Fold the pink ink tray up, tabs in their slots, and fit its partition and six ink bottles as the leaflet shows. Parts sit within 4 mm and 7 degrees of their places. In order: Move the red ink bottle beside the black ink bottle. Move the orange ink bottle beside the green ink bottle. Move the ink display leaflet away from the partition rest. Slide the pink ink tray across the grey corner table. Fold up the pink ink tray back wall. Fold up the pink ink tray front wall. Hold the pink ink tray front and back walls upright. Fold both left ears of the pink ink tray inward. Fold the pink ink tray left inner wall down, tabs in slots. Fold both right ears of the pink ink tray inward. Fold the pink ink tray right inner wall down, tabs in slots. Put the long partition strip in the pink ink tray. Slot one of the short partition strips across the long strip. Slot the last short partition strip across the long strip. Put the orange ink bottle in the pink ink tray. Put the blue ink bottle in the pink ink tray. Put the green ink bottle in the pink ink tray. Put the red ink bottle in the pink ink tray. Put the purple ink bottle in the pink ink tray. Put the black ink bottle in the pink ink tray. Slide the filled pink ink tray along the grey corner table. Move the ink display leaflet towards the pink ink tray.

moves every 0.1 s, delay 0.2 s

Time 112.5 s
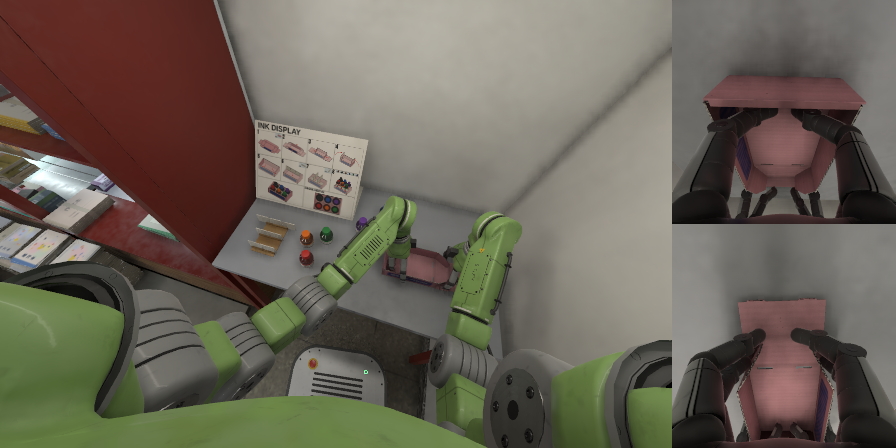C555 R595673322500600500473500404016t518478644i518509641m482544647r482459647e560625254 L556675333523597494527500596013t518514647i518486647m482436647r482563647e487626283

R498499501t500489506i500527511m500511505r500487506
R497499501t500488506i500527511m500519508r500480509
R496500501m500517507r500481508
R496500500i500513503m500507502
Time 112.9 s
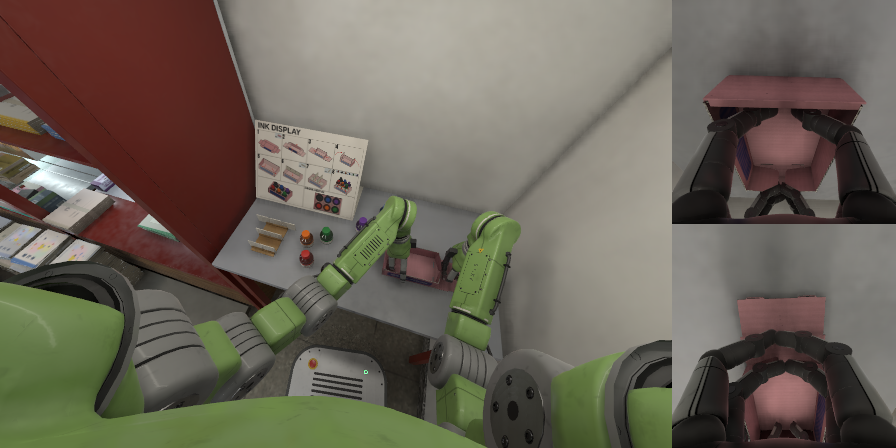C555 R594673322500600500473500404000t518487642i518499638m482508640r482494639e560625254 L556675333523597494527500596013t518515647i518486647m482436647r482563647e487626283

R496499501m500502500r500496500
R495499501t500501500i500501500r500498501
R494499501t500501500
R494500501
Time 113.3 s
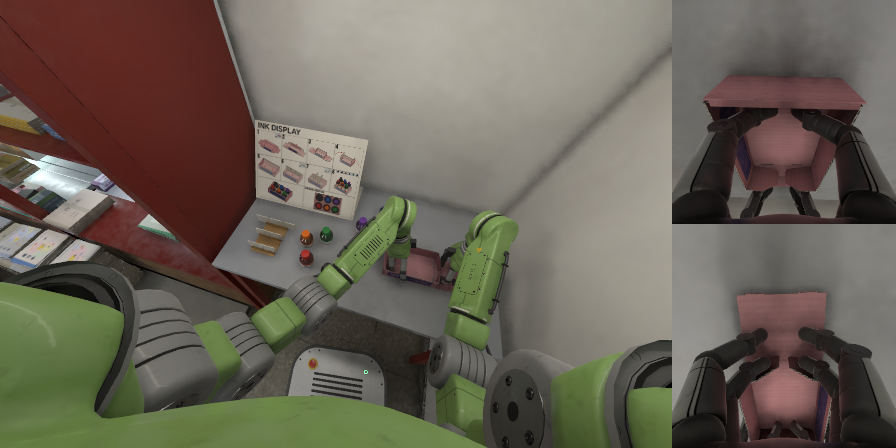C555 R593673322500600500473500404032t518475647i518524647m482524647r482475646e560626254 L556675333523597494527500596013t518514647i518486647m482436647r482563647e487626283

R492500502
R489500503r500501500
R485499504m500499500
R482499504
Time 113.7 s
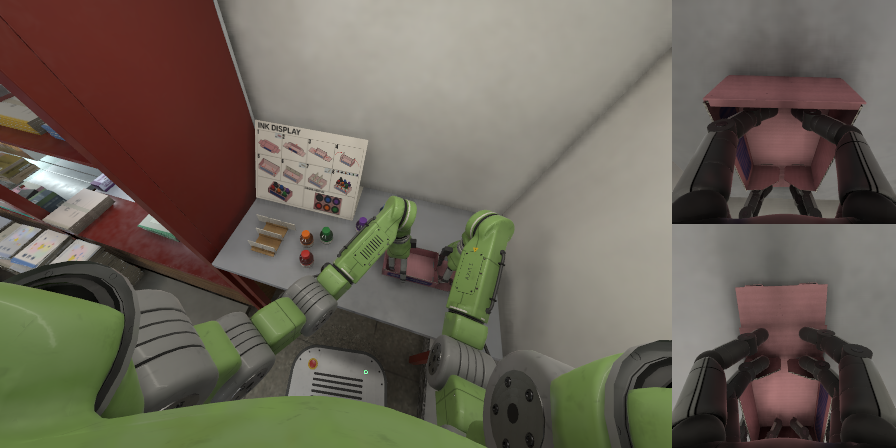C555 R591673323500600500473500404032t518476647i518524647m482525647r482474647e559626254 L556675333523597494527500596013t518514647i518486647m482436647r482563647e487626283

R482500504r500501499
R489500503
R496500501
hold
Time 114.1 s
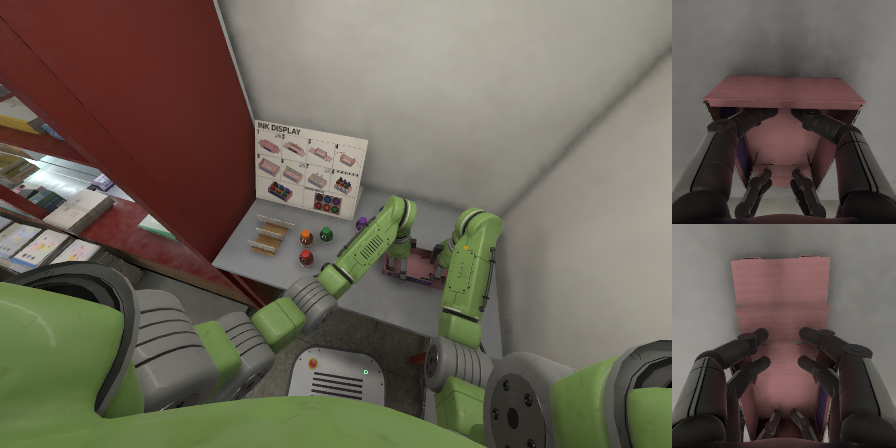C555 R584673324500600500473500404032t518476647i518524647m482524646r482476647e558626253 L556675333523597494527500596013t518515647i518486647m482436647r482563647e487626283

Rr500499500
hold
R499497500t500503500i500497500m500498500r500502500
R499481500t500509500i500491500m500492500r500508500
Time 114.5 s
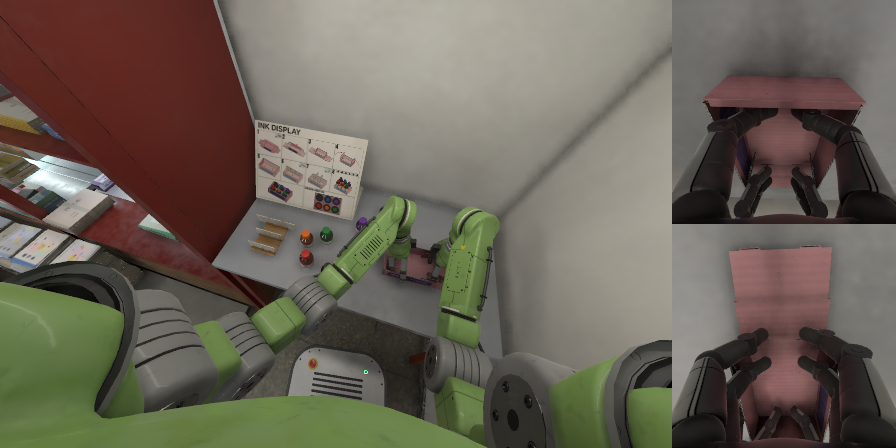C555 R584673325500600500473500404032t518476647i518524647m482524646r482477646e558626254 L556675333523597494527500596013t518515647i518486647m482436647r482563647e487626283

R501465499500500501500t500507500i500494500m500494500r500506500
R505464498501500505500t500508497i500488496m500488496r500511496 L495505500
R510475496502500509500t500518492i500474488m500474488r500526489 L489505501
R516489495504500514500t500501501i500499501m500499501r500500501 L476505505
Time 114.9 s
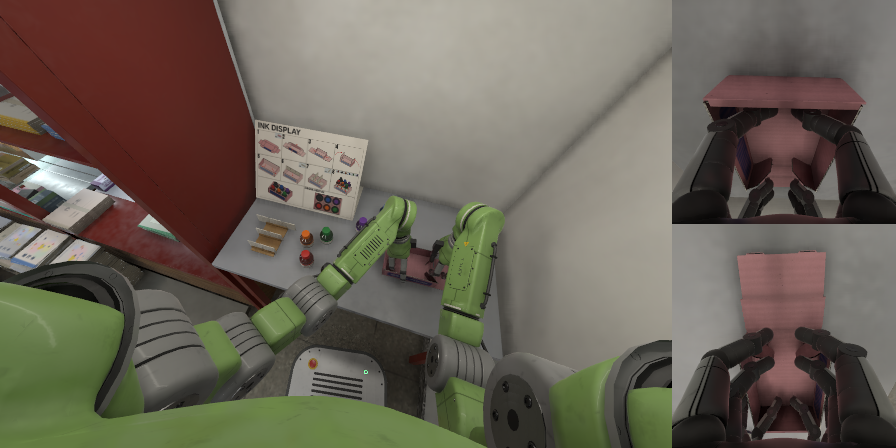C555 R584666325500600501473501404019t518483647i518518647m482518647r482482646e558623254 L556675333523597494527500596013t518514647i518486647m482436647r482563647e487626283

R519497494505500517500t500499503i500503504m500503504r500497504 L465505508
R519501494505500518500t500496502i500504503m500504503r500496503 L458505510
R518502494505500518500t500510496i500485494m500485494r500515494 L458504510
R516506495505500515500t500500501i500501500m500500501r500500501 L465501508499500499500
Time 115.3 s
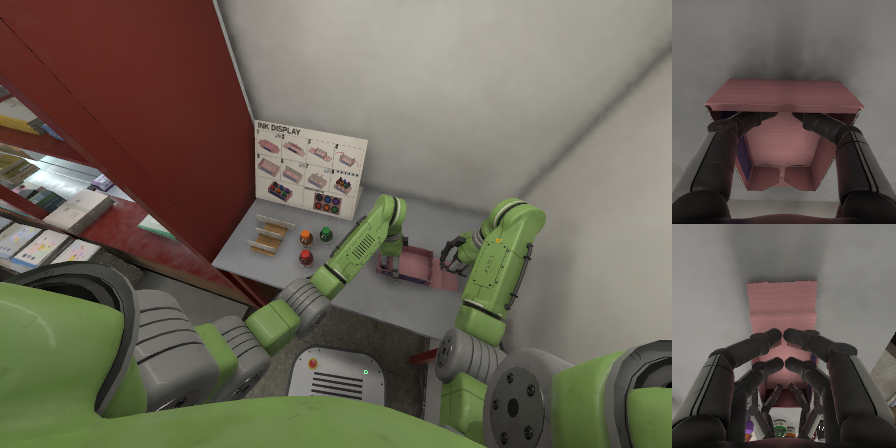C555 R589660323482598506473500404005t518489646i518510645m482510645r482489645e562619256 L548675335524597494527500596013t518515647i518486647m482436647r482563647e482628282

R512512496504500511500t500498502i500504502r500497502 L474497505499500498500
R505521498502500506500t500496502 L485491503499500496500t500499499i500499499m500505500r500496500
R499526499m500503501 L493485501499500495500
R496525499 L497484500498500495500i500502498
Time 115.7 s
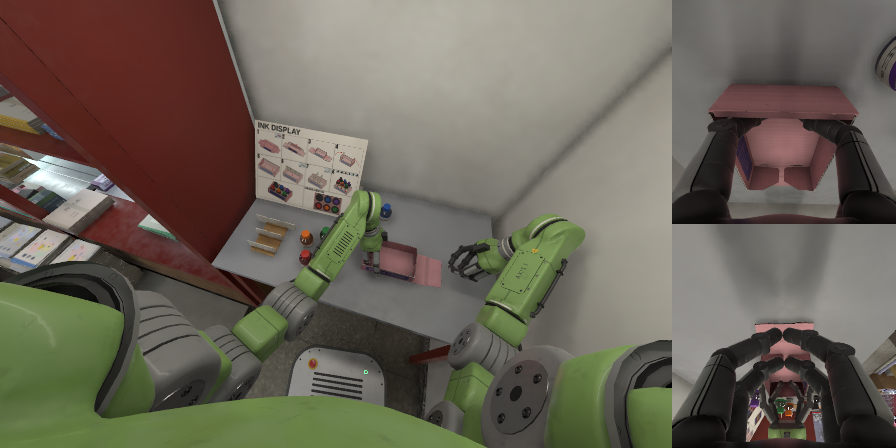C555 R595663321461591512473500404003t518490646i518509645m482509646r482491646e569618257 L535675338525597493527500596015t518516647i518484648m482436647r482563647e475629280

R497514499 L498490499m500507500r500494500
Lm500509501r500492501
L499499499i500500501m500511501r500490502
Lm500513502r500488502
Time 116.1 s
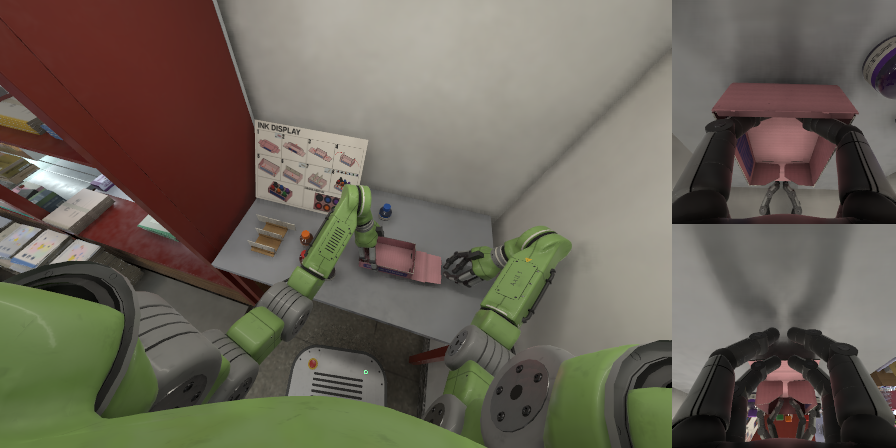C555 R595672321459590512473500404007t518488647i518512647m482512647r482489647e569624257 L533670338531595491527500596013t518514646i518485646m482438646r482562646e474629280

Lm500514502r500486503
Lm500515502r500485502
hold
R499501499 L499498499
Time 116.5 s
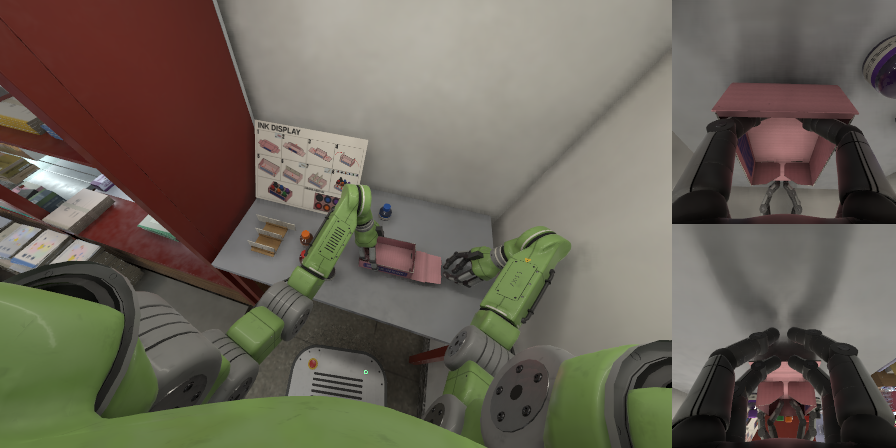C555 R595672321459590512473500404007t518488647i518512647m482512647r482489647e569624257 L533670338531595491527500596014t518514646i518485647m482440646r482560646e474629281

R498505499 L500495499500500499500
R496506499 L500495499500501498500
R494504500
R492502501 L499501499500500500500
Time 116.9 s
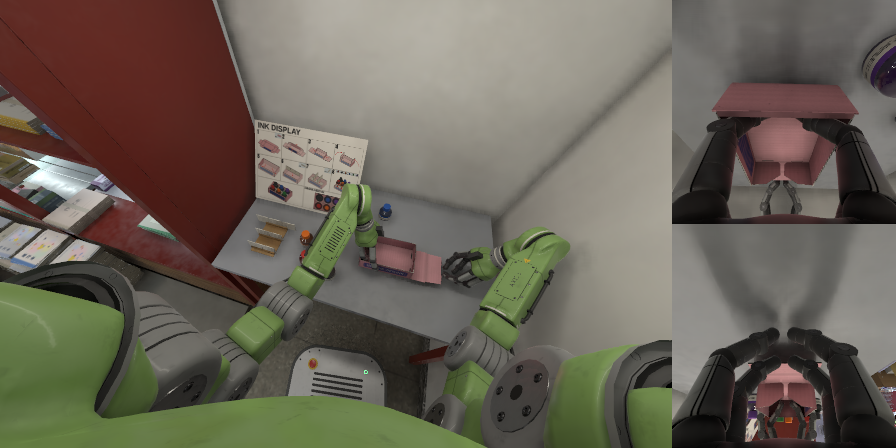C555 R595673321459590512473500404007t518488647i518512647m482512647r482489647e569624256 L533669338531595491527500596013t518514646i518485647m482441646r482560647e474629281

R492501501 L499504499501500502500
R492501501 L500509499501500503500
R493500501r500499500 L502514498501500504500
R493500501 L502517498501500504500
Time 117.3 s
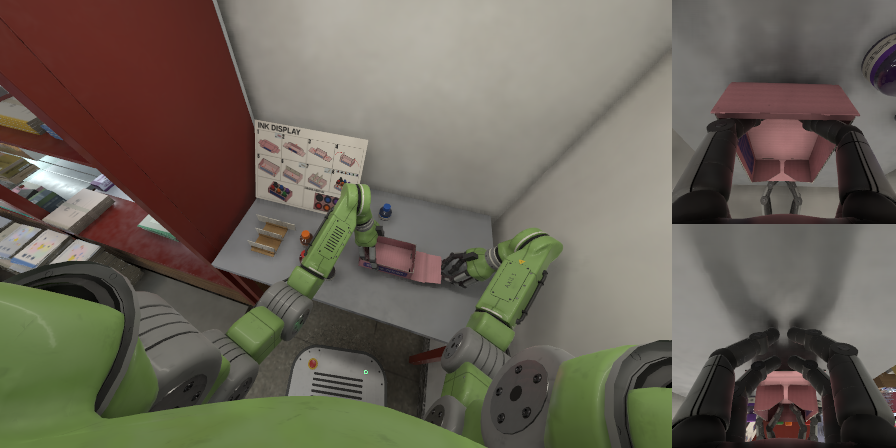C555 R593674322459591512473500404007t518488647i518512647m482512647r482489647e568625256 L533669338531595491527500596013t518514646i518485647m482441646r482560647e474629280

R493500501m500501500 L502518498502500504500
R492497501 L500514499501500504500
R489491502 L499510499m500501501r500499500
R484492504499500499500m500501500 L498509499500500501500m500502501r500498500
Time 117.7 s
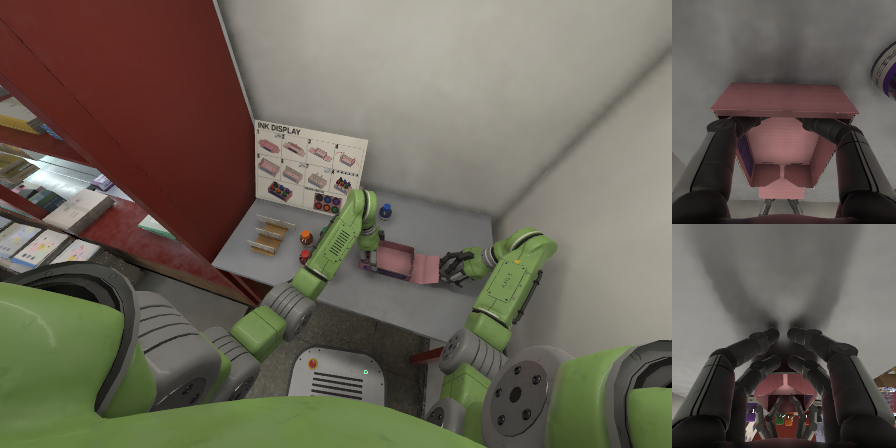C555 R590675322459590512473501404007t518488647i518512647m482512647r482488647e567626256 L534675338526596493527500596013t518514646i518485647m482440646r482560647e475630280

R479499507498500497500 Lt500500501m500503501r500497500
R476504507499500497500 Lt500501502i500500502m500506501r500494500
R476502507500500500500 Lm500508501r500492500
R478498506501500504500 Lt500502502m500510501r500491501
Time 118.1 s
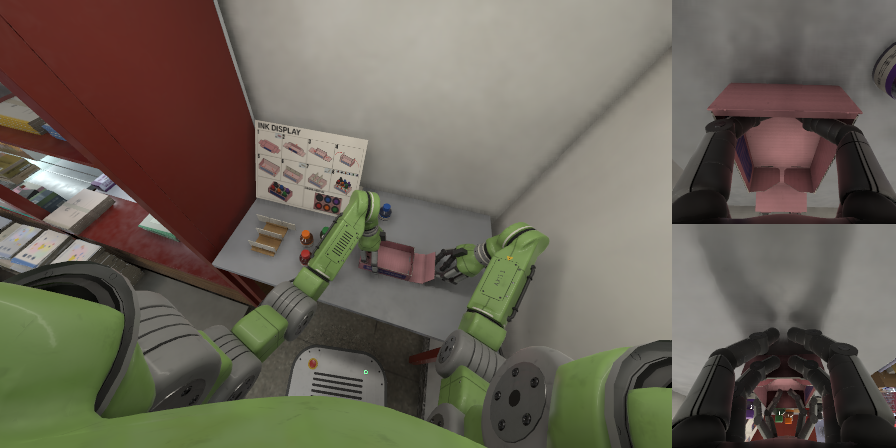C555 R585673324461591511473500404007t518488647i518512647m482512647r482487647e565626256 L534676339523597494527500596013t518514646i518485646m482439646r482561646e476629281

R480492506503500509500
R482489505504500513500
R483488505504500515500r500501500
R482491505503500512500
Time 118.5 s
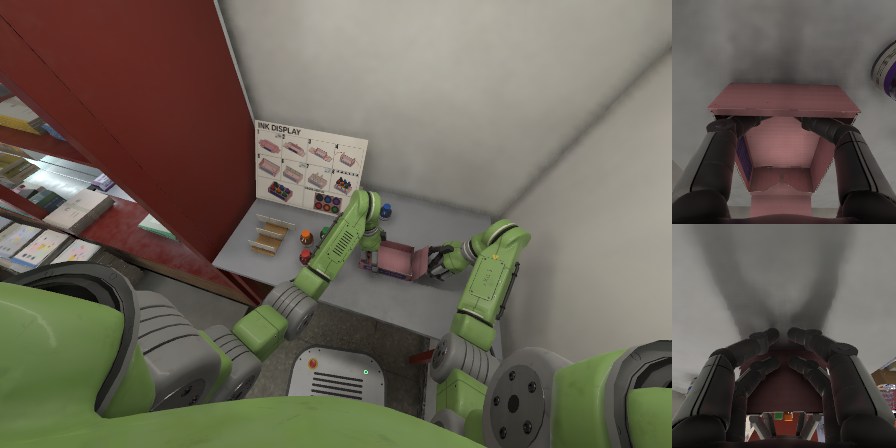C555 R576672327457589512473500404007t518488647i518512647m482512647r482487647e563628255 L534675339523597494527500596013t518514647i518485647m482439646r482560646e476629281

R480493506
R477496506500499499500
R474498506498499492500 Lt499503500i500497500m500503501r500498501
R476500505497499491500m500499501 Lt498505500i500494501m500505501r500497502
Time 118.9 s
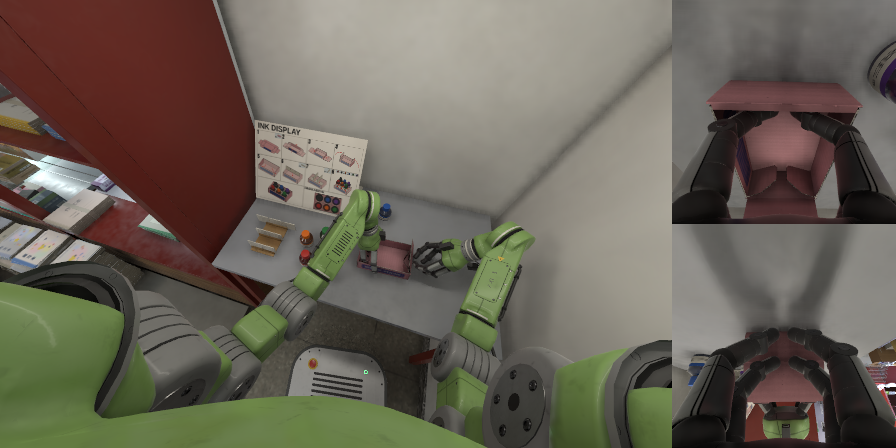C555 R570668329444581516472500404007t518488647i518512647m482513646r482488646e563628255 L533675340522597495527499596010t519513647i518487646m482439646r482560646e475629282

R482502504 Lt498508501i500490502m500507502r500496503
Lt498510503i500487504m500510502r500494503
Lt498512505i500486505m500512502r500492502
Lt499512506i500487504m500513501r500490500
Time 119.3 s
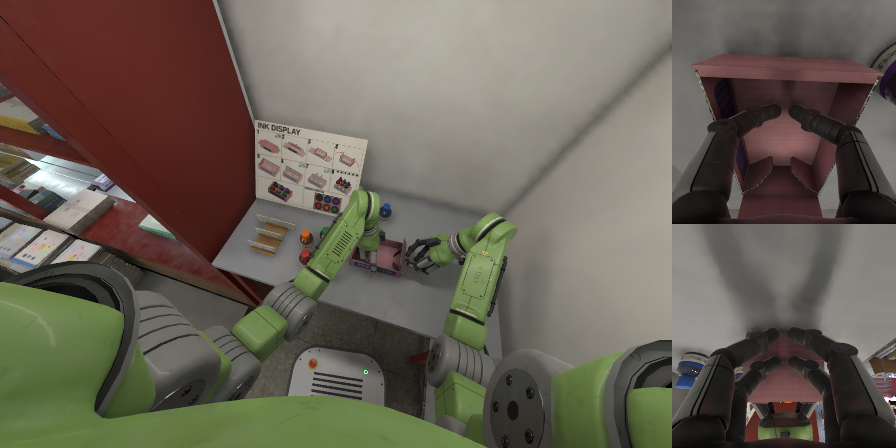C555 R564667330452587514473500404007t518488647i518512647m482512646r482488646e560629254 L533675340522597495527499596007t518512644i518489644m482439646r482561647e476629281

hold
L501509496t501501502i500498502m500502500r500499499
Lt502501502i500500503m500503500r500498499
Li500504502m500505500r500497499
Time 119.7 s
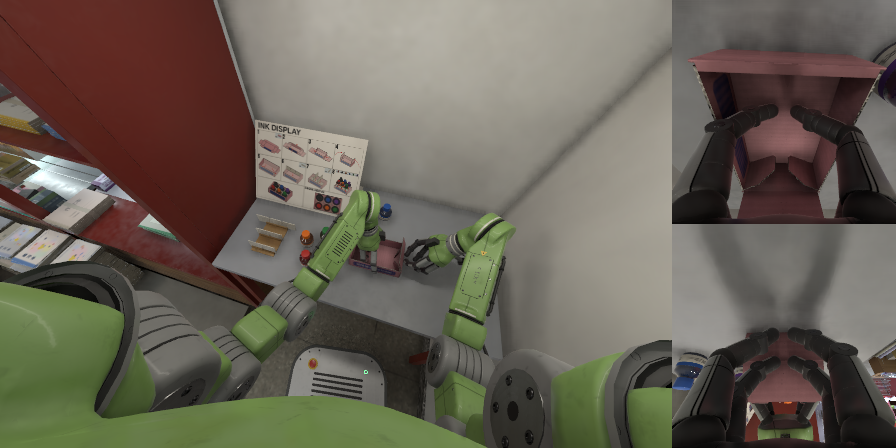C555 R564668330452587513473500404007t518488647i518512647m482511647r482488647e560629254 L534675340522597495527498596013t518514646i518485645m482439647r482560647e476629281

Rm500501501 Li500505502m500508501r500495500
Lt500503502m500510501r500494500
R497496500501501501500 L499510497498500498500t499504501i500501502m500512501r500492501
R499494500501502502500m500502500 L499510497497500496500t498504501i500498502m500513502r500490502
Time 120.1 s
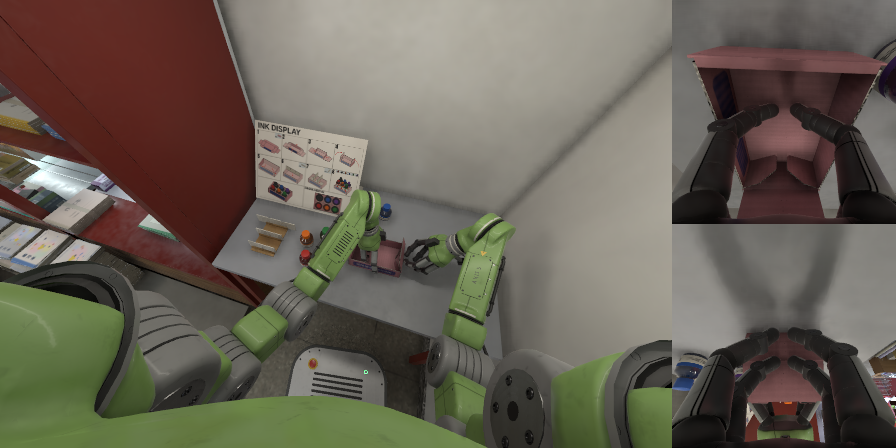C555 R563668330452587513473500404007t518488647i518512647m482511647r482488647e560629254 L534675340522597495527499596010t520513647i518487646m482439646r482561646e476629281

R498494500501501504500 L499510497497500495500
R495494502501500505500 L499510498497500495500t499500500i500496500m500501500r500498501
R492498502501500503500 L499508498498500495500i500492500r500495501
R489501503 L499508498498500495500i500490500m500501500r500493502
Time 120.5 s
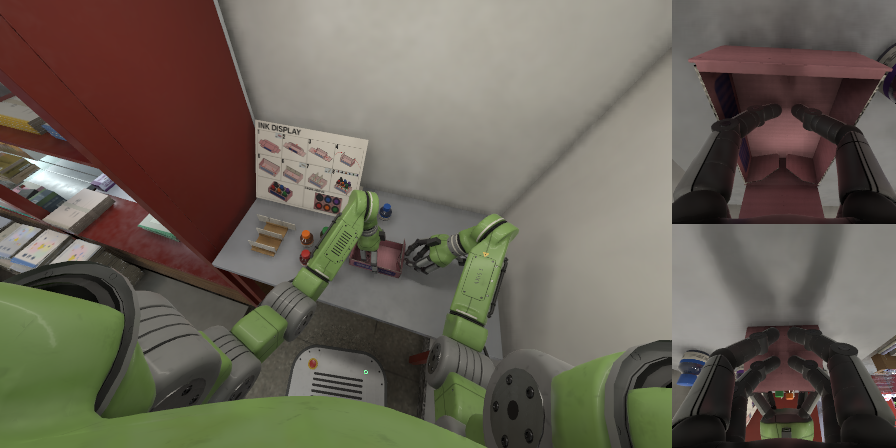C555 R563666330450585515471500404007t518488647i518512647m482512647r482488647e561629254 L534675339525597494527499596009t518515646i518490646m482441646r482562646e476630281

R487504503500500498500 L499508497497501496500t500501502i500488502m500504502r500491503
R486505504499500495500r500499500 L499507496497501496500t500503503i500487503m500507502r500491502
R489505503498500495500 Lt500506505i500492504m500511503
R494503501 L499508495498500498500t499508505i500498503m500514502r500492500
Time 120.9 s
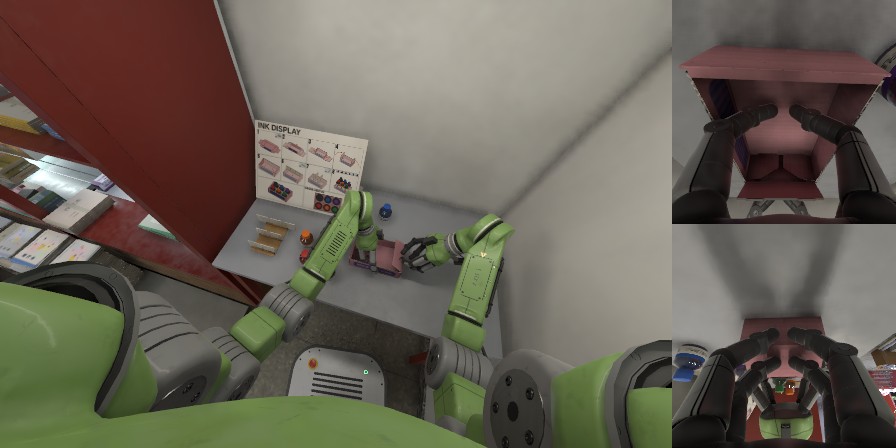C555 R559666331448584516471500404007t518488647i518512647m482512646r482489646e560630253 L534675340530595493527499596011t519512645i518485645m482437646r482559647e474630281

hold
Lt500503499i500503500m500503499r500500499
R500500500 Lt499504498i500505500m500504499
Lt499504497i500506500m500503499r500498499
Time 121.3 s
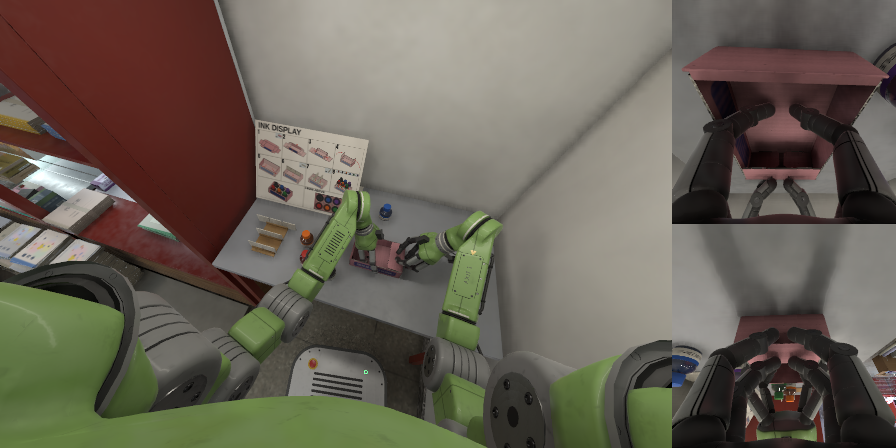C555 R557667332452587514471500404007t518488647i518512646m482512646r482488646e559630254 L534675340532594493527498596014t519513647i518483647m482439647r482560647e474631280

Ri500501500 Li500507501m500505499r500495500
Rm500501501 Lt500501500m500497500r500501500
L500508499499500499500t500499502m500495500r500502501
Lt501498502i500501502m500496501r500500502
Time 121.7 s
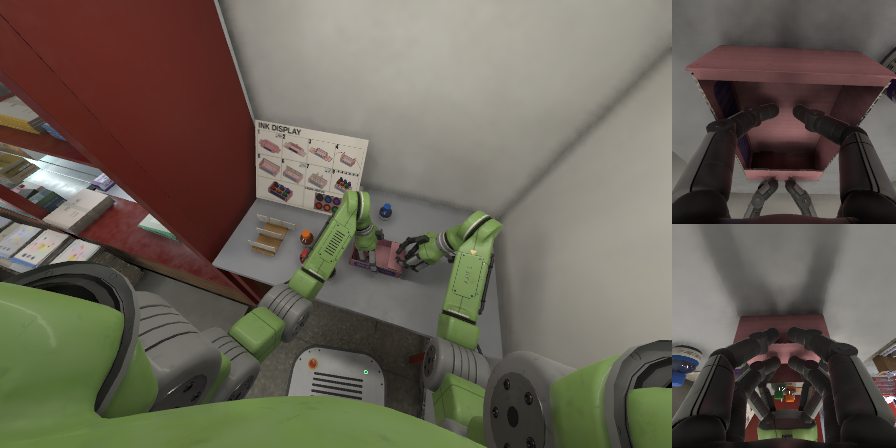C555 R557667332452587514471500404007t518488647i518512647m482512646r482488646e559630254 L534675339532594491527500596013t518517645i518487645m482441646r482563645e474631281

Li500496503m500496500r500499502
Lt501497502i500492504r500501501
Lt502496502i500489503m500499500r500501499
hold
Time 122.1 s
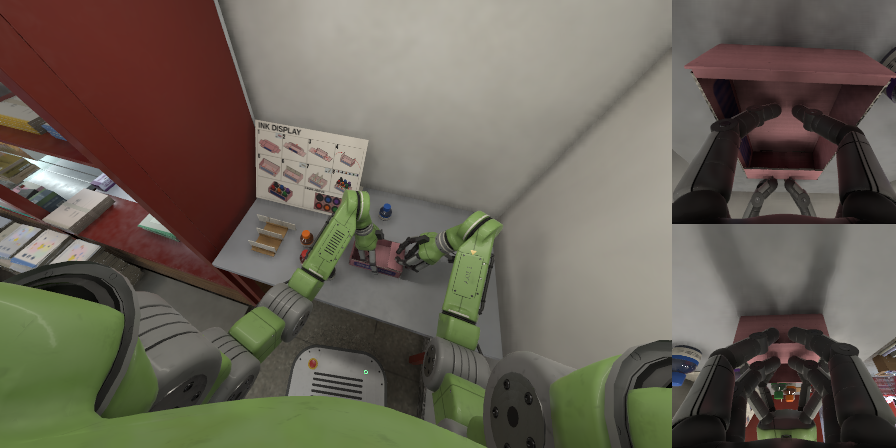C555 R557667332452587514471500404008t518488647i518512647m482512647r482488646e559630254 L534675339532594491527500596010t518515646i518489646m482436646r482564647e474631281

Lt500502499i500497500
Lt500505498
Lt500508498i500498500
Lt500509499
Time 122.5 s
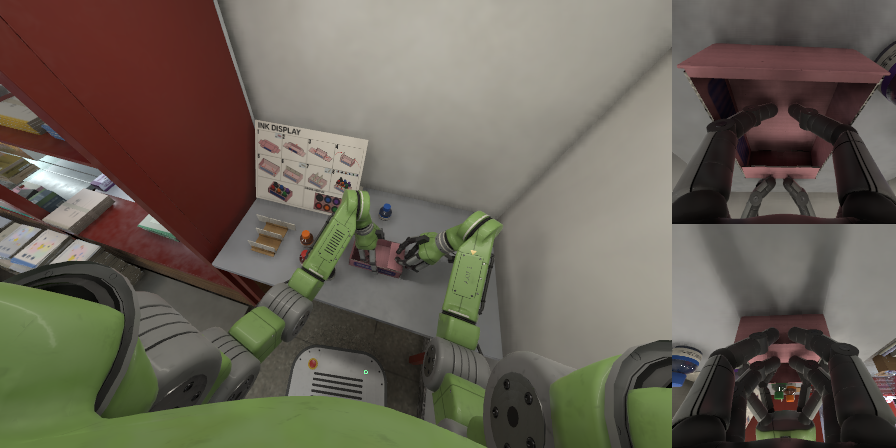C555 R557667332452587514471500404008t518488647i518512647m482513647r482488646e559630254 L535675339533594492527499596010t519512646i518486646m482435646r482565646e474631281

Lt500508502i500494503
Rm500500499 Lt500505504
R500501500500500499500
R499502500498500493500 L498507498t500497503i500497503
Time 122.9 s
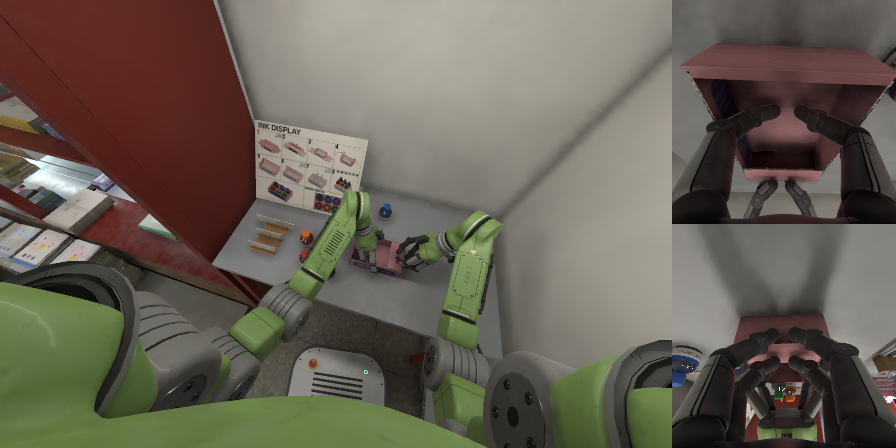C555 R557667332452587514471500404008t518488647i518512647m482512647r482488646e559630254 L535675339533594491527500596013t518518644i518488644m482435646r482565646e474631281

R498503500496500487500 Lt500495503i500496503
R497504501495500483500 Lt500494503i500496503
R497505501495500481500 Li500494503
R496506501494499481500 Lt500497500
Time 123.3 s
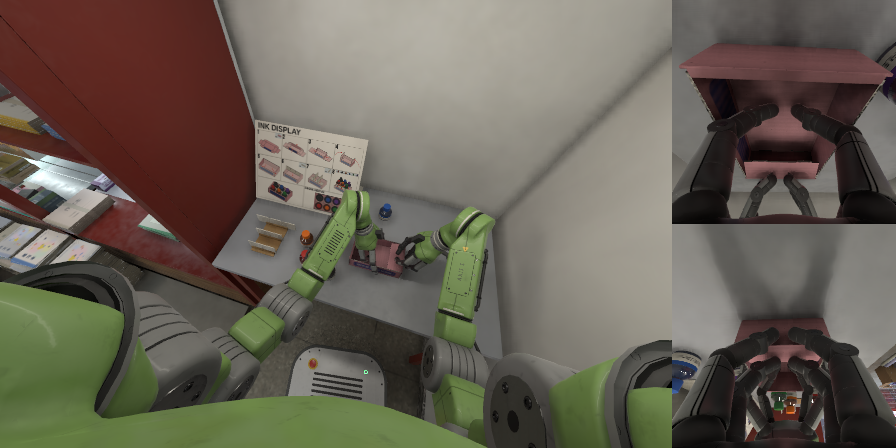C555 R557668332463592511471500404008t518488647i518512647m482512646r482488646e558629254 L534675340533594492527499596012t518514647i518486647m482435646r482565646e473631281

R496507500494500481500m500500501 Lt501500498
R496509500494500481500r500499501
R497510500495500482500 Lt501504497i500500499
R498510500496500485500 Lt501504497i500499499
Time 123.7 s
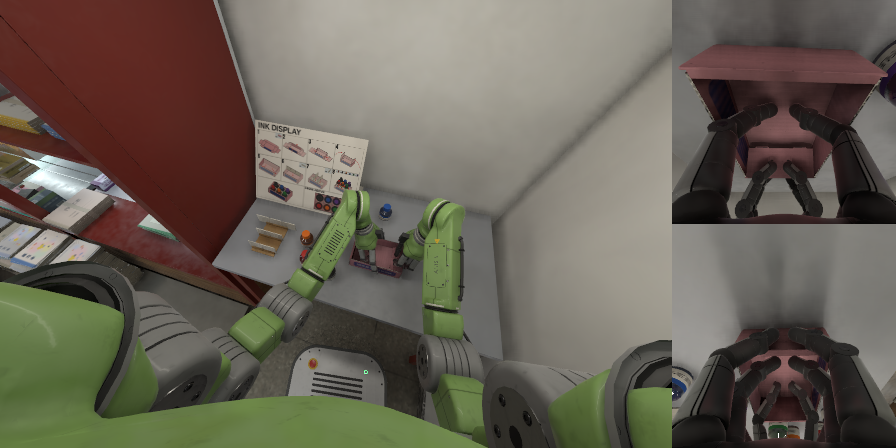C555 R556671332489599504471500404008t518488647i518512647m482512646r482488646e555628256 L535675339533594492527498596011t518513648i518486647m482435646r482565646e474631280

R500508500496500488500 Lt501504497i500497500
R503503499496500489500 Lt501503500i500495502
R506498498497500488500 Lt500501502i500493503
R507497498497500489500 Lt500498505i500495503
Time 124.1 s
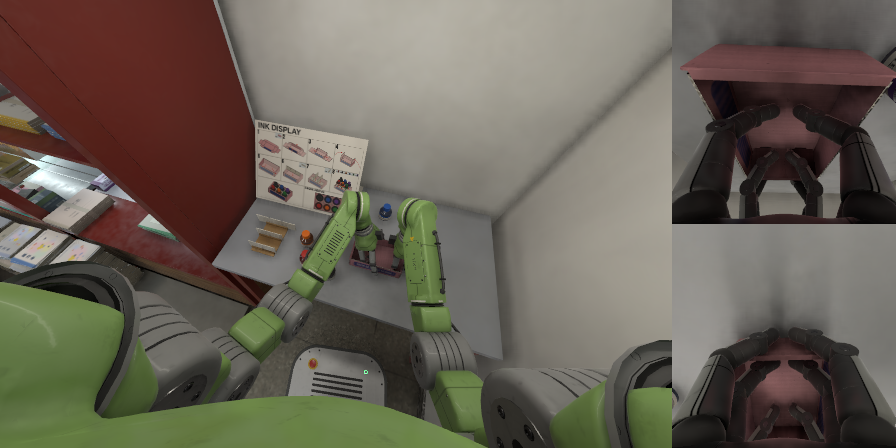C555 R556674332509600497471500404008t518488647i518512647m482512647r482488647e553627258 L535675339533594491527499596013t519517644i518488644m482435646r482565646e474631280

R508497497497500490500
R507498498498500492500 Lt500499503i500498503
R506499498499500495500
R503500499 Lt501503501i500500502
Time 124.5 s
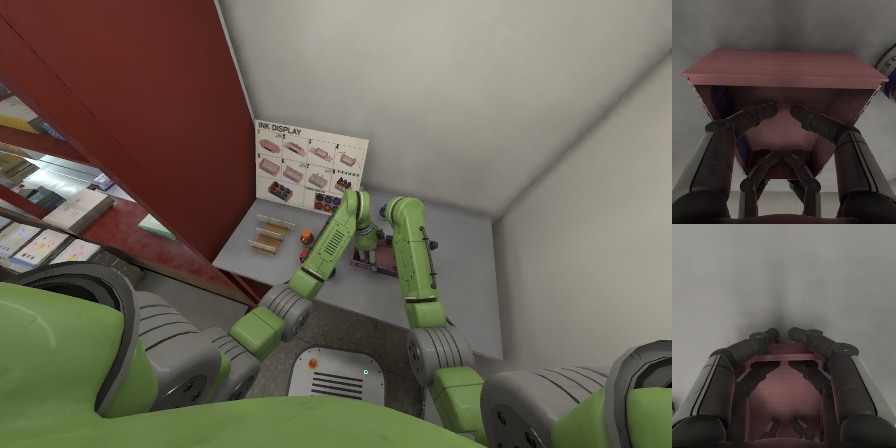C555 R559673331523597493472500404008t518488647i518512647m482512647r482488647e551625260 L535675339533594492527499596012t518513647i518485646m482435646r482565646e474631280

R501502499 Lt502504500i500500502
R500503500500500501500 Lt502505500
R499503500500500503500 Lt503505499i500498502
R498502501501500504500
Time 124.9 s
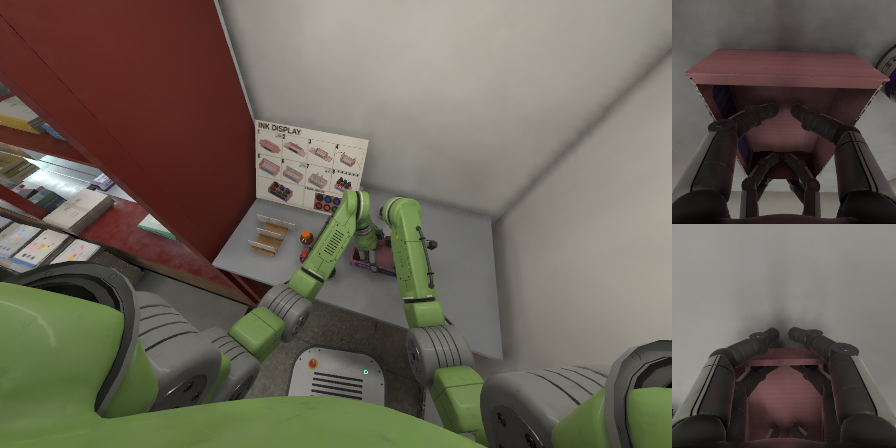C555 R560674331526596493472501404008t518488647i518512647m482512647r482488647e551625260 L535675339533594492527499596012t518515647i518487646m482435646r482565646e474631281

R498502501501500503500m500500499
Lt497497501i500496500
Lt495494502i500493501
Lt493492502i500491501
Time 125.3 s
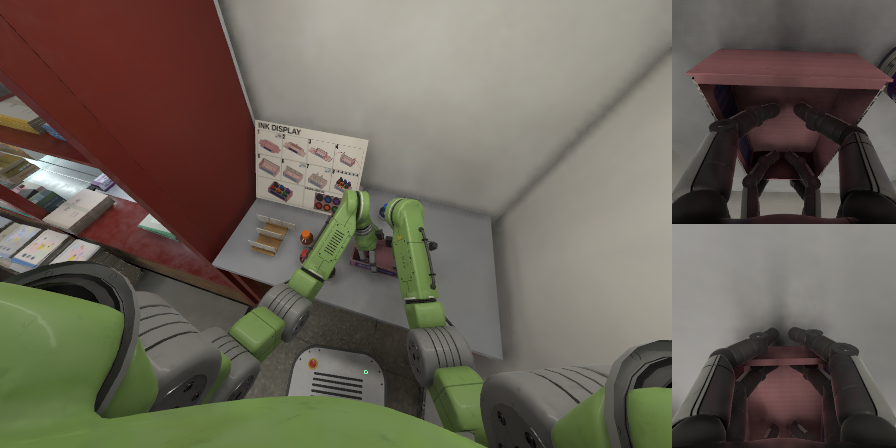C555 R559675332522597493472500404008t518488647i518512647m482512646r482488647e551625260 L534675339533594491527500596013t520517645i518488646m482435646r482565646e474631281

Rm500500501 Lt494494502i500492502
R499498500501500501500 Lt498499502i500493503
R500491500502500506500 Lt503506502i500497503
R501484500503499511500
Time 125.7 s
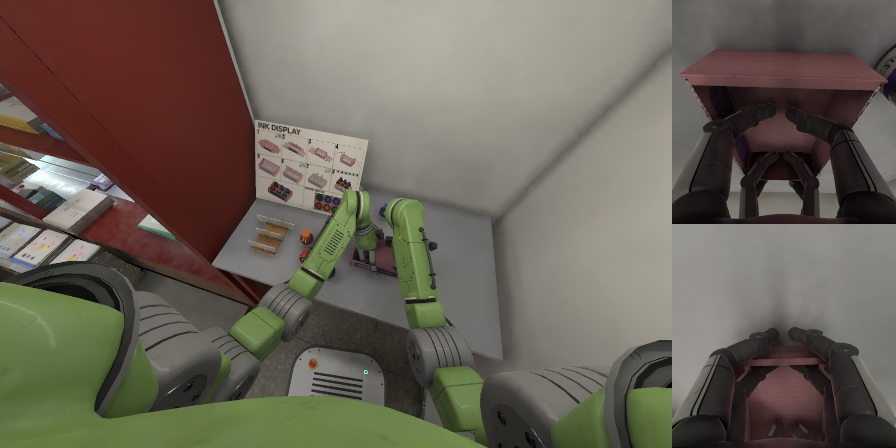C555 R559675331522597494472500404008t518488647i518512647m482512647r482488647e551625260 L534675339533594492527499596008t513508647i518484645m482435646r482565646e474631280

R502477499504499513500
R504475498503500511500
R508481498502500508500 Lt504506499i500499501
R510492497501500506500 Lt506509498
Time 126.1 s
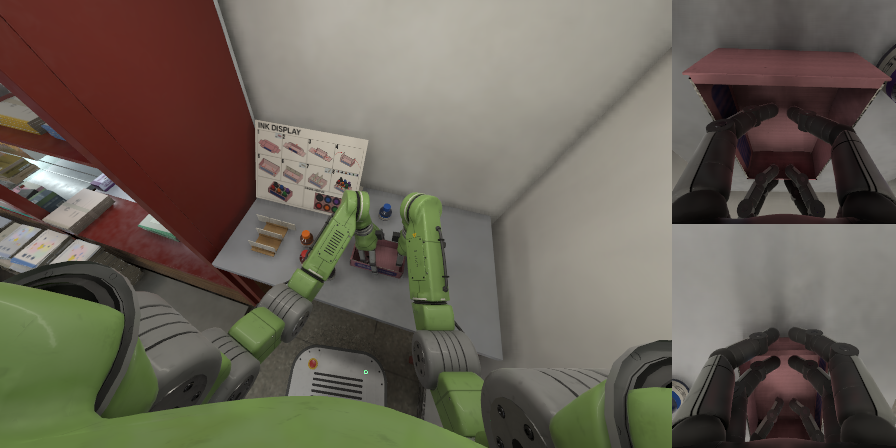C555 R559668332508600499472501404008t518488647i518512647m482512647r482488647e553624259 L535675339533594492527499596008t515510647i518486646m482435646r482565646e473631281

R508502497501500504500 Lt507511497i500498502
R503507499 Lt506512499i500497503
R500509500 Lt503508501
R499509500 Lt499501504
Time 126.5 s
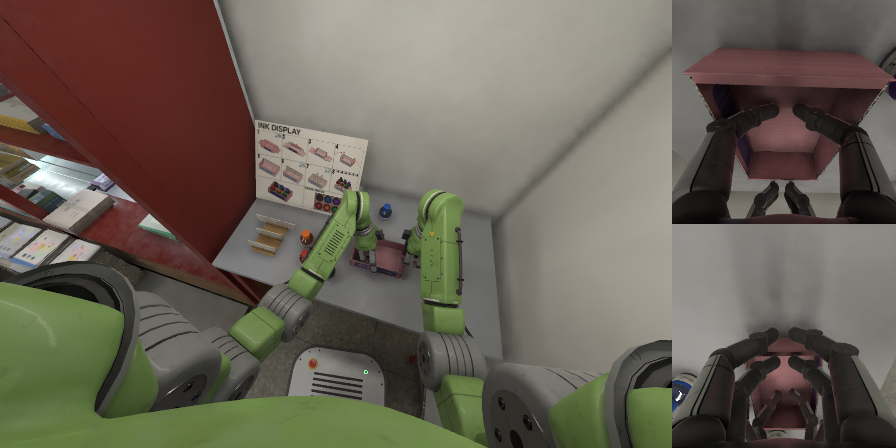C555 R562665331500600500472500404008t518488647i518512647m482512647r482488647e554623257 L535675339533594491527500596015t522518644i518487645m482435646r482565646e473631281

R500510500
Li500497501
Li500496500
Rr500499500 Li500495500
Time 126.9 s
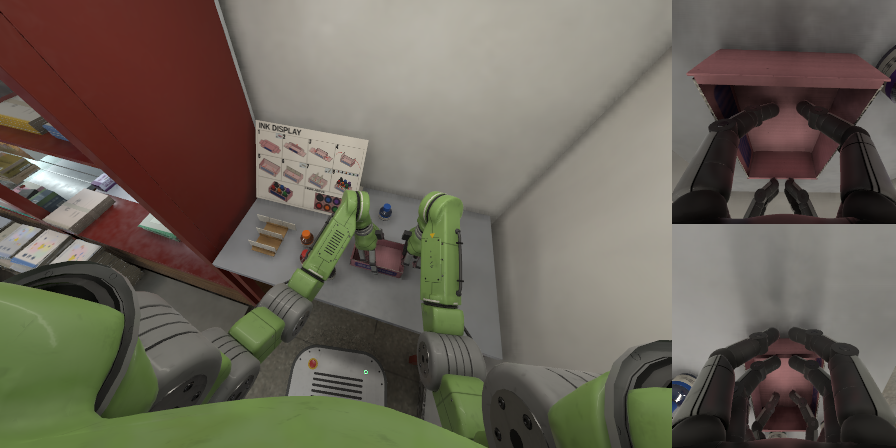C555 R562666332500600501472501404008t518488647i518512647m482513646r482488646e555624258 L535675340533594492527499596017t522520646i518487647m482435646r482565646e474631282

Lt500503500i500490500m500500502r500499502
Lt500505500i500490500r500500502
Rr500499501 Lt501506500i500490500m500499501
Lt501508502i500487502m500496500r500503501
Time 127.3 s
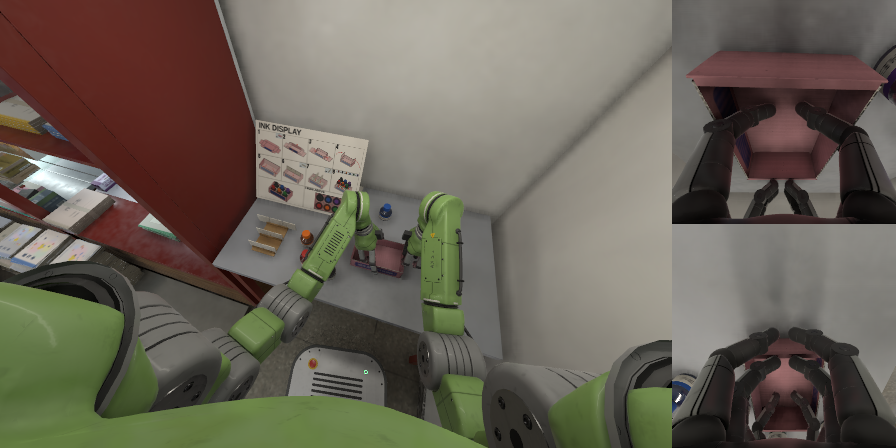C555 R562666332499600501472501404008t518488647i518512647m482513646r482488646e555624258 L534675340533594493527498596020t521519646i518483646m482434647r482566646e474631281

Lt501509503i500487503m500495499r500505500
Rm500498502 Lt501509504i500489503m500495499r500506499
Lt500510505i500492503m500495499r500507498
Rr500499502
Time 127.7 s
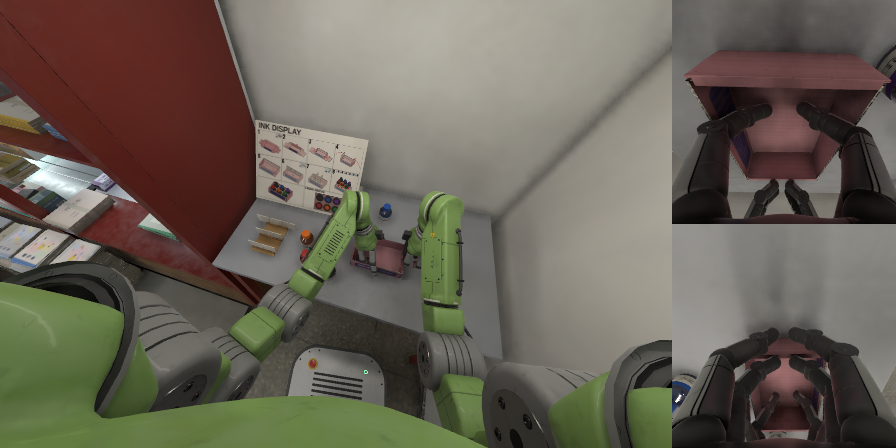C555 R562666332499600501472501404008t518488647i518512647m482513646r482488646e555624258 L535675340533594492527499596025t522520645i518479645m482431647r482570648e474631281

hold
R500509500
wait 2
R501502500 L500499498
R501495499r500498501 L500488498
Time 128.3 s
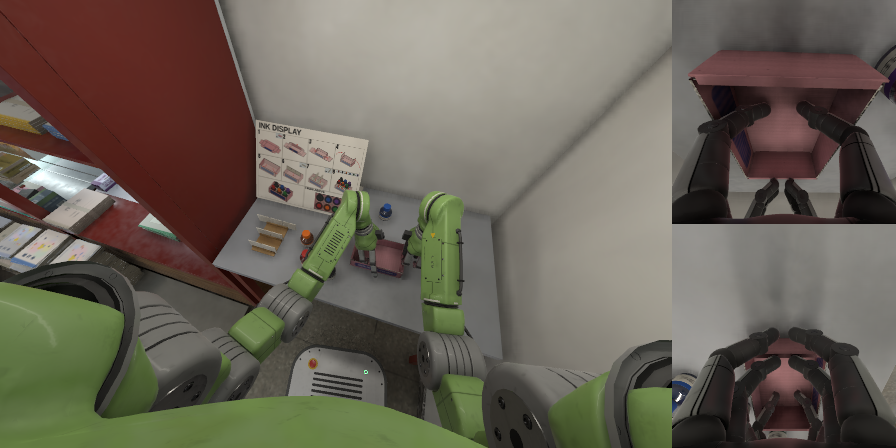C555 R562666332499600501472501404008t518488647i518512647m482512647r482488647e555624258 L534675340533594492527499596026t522520647i518478647m482426646r482575646e474631281

R501488500 L500479500t500498498i500504499m500498500r500501500
R500483499m500500499r500500499 L500472500t499493497
R500487497m500501499 L499472498t498493498i500506499
Rr500501499 L499482497
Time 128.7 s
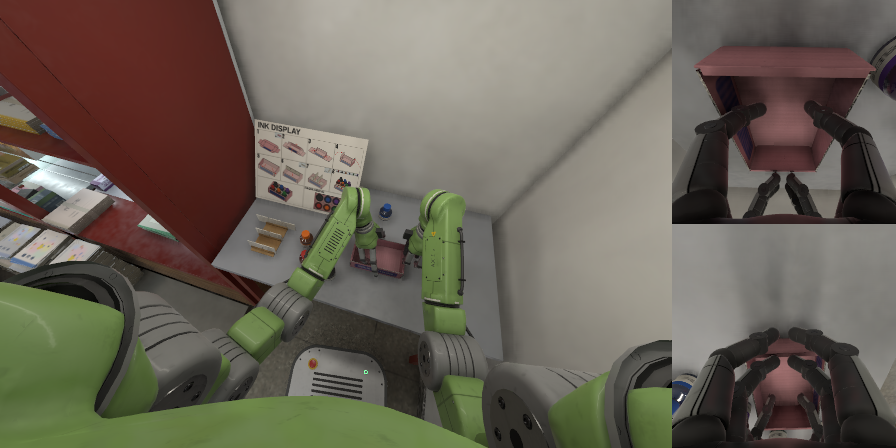C555 R562663330499600500472500404008t518488647i518512647m482511648r482487648e554622256 L534670338533594491527500596038t522528649i518474648m482426646r482576646e473629280

Lt498499500
L500500500i500499500
R500500500 L500500500
R500500500 L500496499
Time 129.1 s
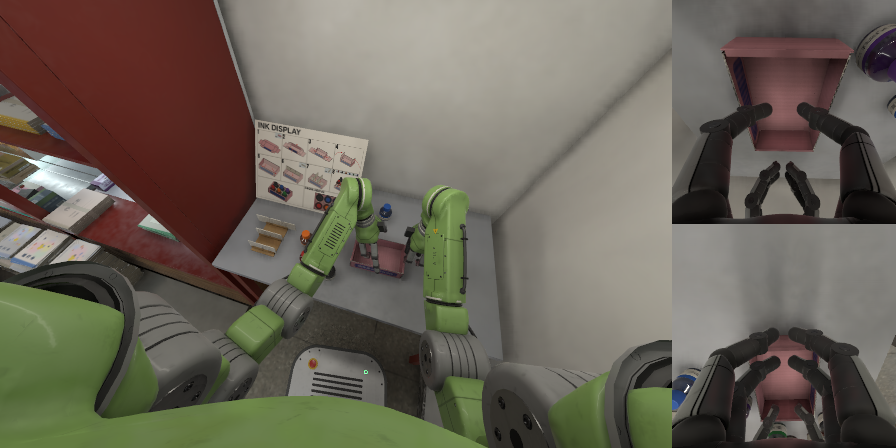C555 R562660330500600500472500404008t518488647i518512647m482512647r482488647e555620257 L534663338533594491527500596025t520521647i518480647m482424646r482576646e474627282

R500501500 L500492499
L500492500
hold
hold
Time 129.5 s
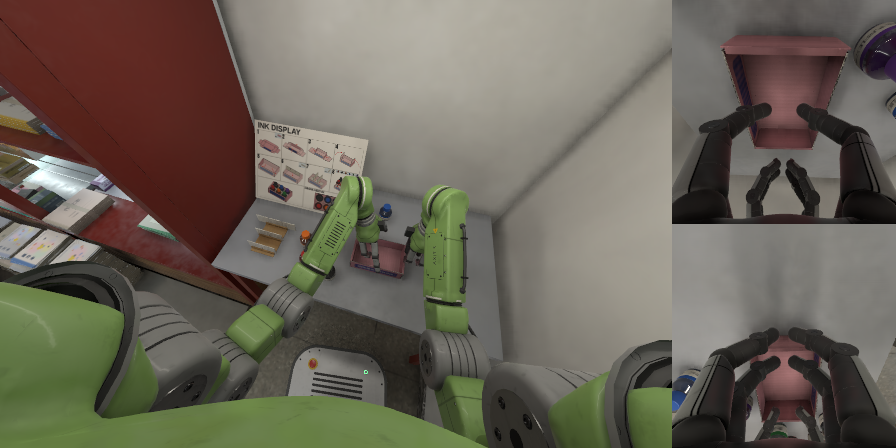C555 R562661331500600500472500404008t518488647i518512647m482512647r482488647e555620257 L534662338533594491527500596026t519521647i518479647m482424646r482576646e474626282

hold
hold
L475496510501500503500m500503501r500497501
L450492520502501505500m500509501r500491501
L436490525502501506500m500514501r500486501
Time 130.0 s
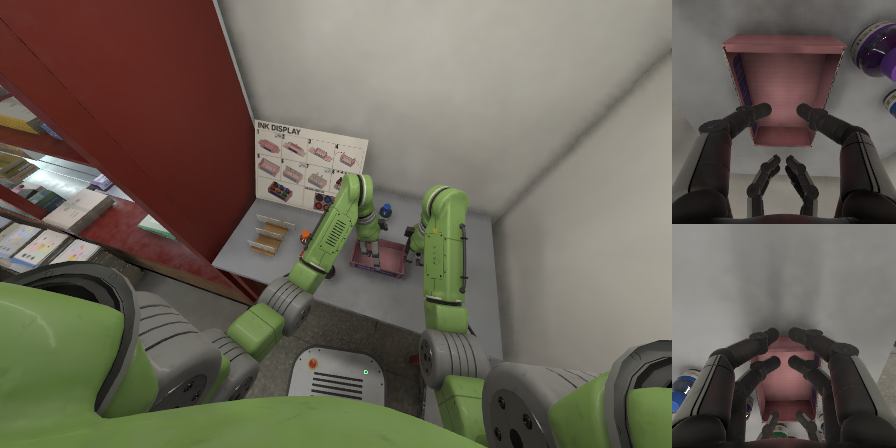C555 R563661331500600500472500404008t518488647i518512647m482512647r482488647e555621257 L534661338533594491527500596026t519521647i518479647m482424646r482576646e475626282

L434492524502501507500m500511500r500488500
L434495522502500508500m500510499r500489500
L434497521502500508500m500510499r500489500
L434500520502501508500m500510500r500489500
